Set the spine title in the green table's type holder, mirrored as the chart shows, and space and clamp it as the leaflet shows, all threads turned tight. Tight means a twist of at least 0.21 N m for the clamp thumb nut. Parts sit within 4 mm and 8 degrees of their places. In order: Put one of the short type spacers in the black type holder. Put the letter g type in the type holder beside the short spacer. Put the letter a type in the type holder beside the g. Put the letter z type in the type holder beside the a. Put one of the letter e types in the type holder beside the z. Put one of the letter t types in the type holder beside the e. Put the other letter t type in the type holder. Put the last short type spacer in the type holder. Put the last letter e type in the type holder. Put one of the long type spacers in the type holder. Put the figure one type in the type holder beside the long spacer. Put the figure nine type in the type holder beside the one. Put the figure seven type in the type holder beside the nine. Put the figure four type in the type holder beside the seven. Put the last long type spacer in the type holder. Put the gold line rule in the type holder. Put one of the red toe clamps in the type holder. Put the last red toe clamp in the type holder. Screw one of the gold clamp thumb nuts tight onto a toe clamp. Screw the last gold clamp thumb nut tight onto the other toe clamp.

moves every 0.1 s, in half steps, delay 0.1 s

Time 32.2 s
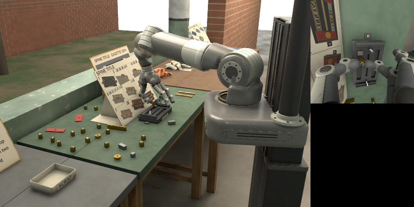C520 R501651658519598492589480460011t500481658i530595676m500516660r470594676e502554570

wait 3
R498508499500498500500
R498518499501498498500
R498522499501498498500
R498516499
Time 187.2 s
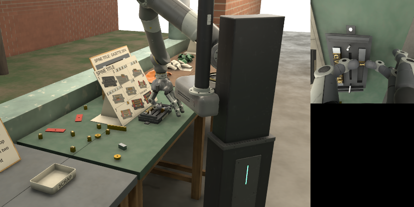C520 R513658648506600497592493461015t500479657i530594677m500518660r470595676e497509593

R498472499
R492462483498484499500t500500501i500509496m500501500r500508496
R477458457499458497500i500517491r500517491
R458464430499434497500t500500501i500517490r500517490
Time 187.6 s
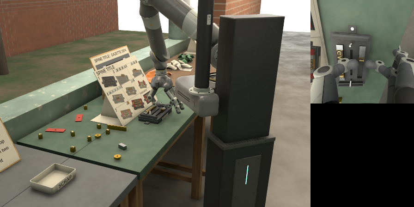C520 R512652646507600497594493466017t500478657i530596676m500518660r470597675e499505589

R444474408501412498500i500516489m500501500r500516489
R439482400502400496500i500514489r500514490
R438482397502398496500i500511492r500510492
R438482397501400498500r500506495
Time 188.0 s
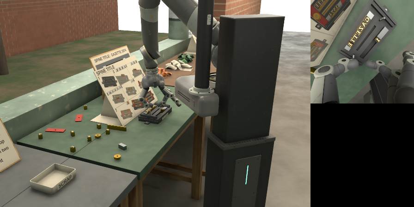C520 R501646628509600503596491528018t500478658i530618663m500519660r470618662e505494573

R440482398501400498500i500503497
R440482398501400498500i500501499m500501500
R438482397501400498500r500501499
R437484399503400499500
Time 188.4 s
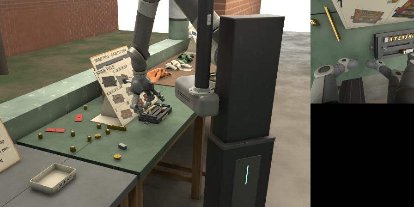C520 R487642605505599510547488588018t500478658i530624657m500520660r470624658e513487559

R434484400502400501500
R427486407500406500500
R416492422500418500500
R400504448499440502500
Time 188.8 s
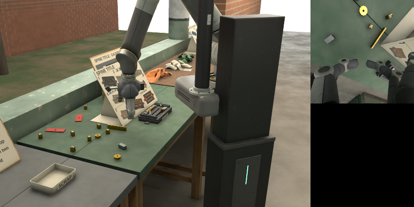C520 R472638583497599513472486595019t500478658i530625657m500520660r470625657e519485551

R389518480499468502500
R383528504499486502500
R380532516
R382534521499500502500
